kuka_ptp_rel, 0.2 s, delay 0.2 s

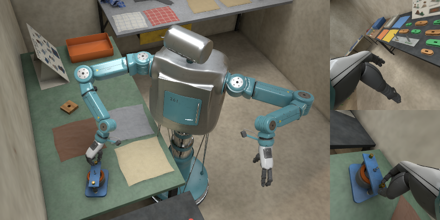R joints 87 61 -114 113 34 -68 104, 471 -344 116, 1 0 -100, 86 -52 0, 8, tips 13 30 124, 17 61 126, 6 45 69. L joints 64 91 -48 129 64 -83 66, 400 430 332, 0 0 -100, -88 -47 0, 96, tips 15 12 123, 21 -106 124, 4 -106 125. Torso joints 391. Base. Camera 1245 240 1512, -65 -19 -73, -32 95 3

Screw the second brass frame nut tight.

R: GRIP(0.0)
R: SET_thumb({thumb_x 4.1, thumb_y 5.8, thumb_z -0.7})
R: SET_index({index_x -2.0, index_y -5.4, index_z -1.2})
